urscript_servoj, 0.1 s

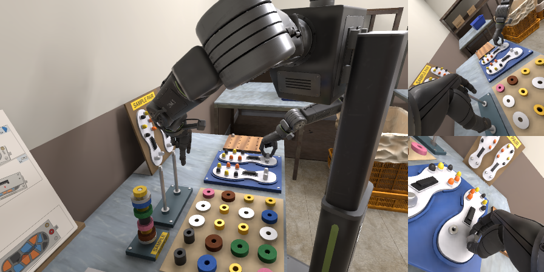R joints -27 43 -40 125 -19 -49 51, 239 -145 42, 0 0 -100, 96 28 0, 12, tips 13 27 104, 20 51 105, 4 51 105, -8 35 47, -18 34 43. L joints 72 113 -106 133 108 -36 -59, 263 341 238, 0 0 -100, -54 84 0, 38, tips 13 -5 104, 12 -73 105, 5 -36 63, -9 -33 55, -18 -33 50. Torso joints 876. Base. Camera -195 779 572, 61 -69 -40, -76 -65 -3
servoj([-0.4783, 0.7449, -0.7059, 2.1800, -0.3326, -0.8528, 0.8837]) # right
rq_move(218) # right
set_thumb([0.013, 0.027, 0.104]) # right
set_index([0.020, 0.051, 0.105]) # right
set_middle([0.004, 0.051, 0.105]) # right
set_ring([-0.008, 0.035, 0.047]) # right
set_little([-0.018, 0.034, 0.043]) # right
servoj([1.2646, 1.9776, -1.8427, 2.3195, 1.8872, -0.6269, -1.0288]) # left
rq_move(136) # left
set_thumb([0.013, -0.005, 0.104]) # left
set_index([0.012, -0.073, 0.105]) # left
set_middle([0.005, -0.036, 0.063]) # left
set_ring([-0.009, -0.033, 0.055]) # left
set_little([-0.018, -0.033, 0.050]) # left
set_torso([0.876])
set_base([0.000, 0.000, 0.0000])

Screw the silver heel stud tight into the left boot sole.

servoj([-0.6013, 0.4545, -0.5960, 2.1632, -0.5962, -1.0770, 1.1185]) # right
rq_move(255) # right
set_thumb([0.014, 0.033, 0.102]) # right
set_index([0.019, 0.048, 0.104]) # right
set_middle([0.004, 0.048, 0.104]) # right
set_ring([-0.009, 0.035, 0.047]) # right
set_little([-0.018, 0.035, 0.042]) # right
servoj([1.2654, 1.9789, -1.8420, 2.3190, 1.8896, -0.6288, -1.0309]) # left
set_thumb([0.012, -0.004, 0.104]) # left
set_index([0.012, -0.074, 0.105]) # left
set_base([0.000, 0.000, 0.0001])
